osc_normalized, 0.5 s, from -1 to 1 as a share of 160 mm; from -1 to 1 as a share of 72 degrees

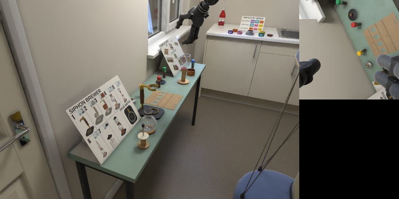R 774 -11 476, 57 -27 -78, -62 48 -62, 91, tips 0 -59 177, 15 54 178, -15 54 178. Base. Camera 423 1225 775, 36 -79 -50, -91 -41 0

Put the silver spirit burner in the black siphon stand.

[0.435, 0.097, -0.485, 0.443, -0.037, -0.481, -0.05, 0.000, 0.037, 0.000, 0.000, -0.016, 0.000, 0.000, -0.016, 0.000, 0.000, 0.000, 0.000]
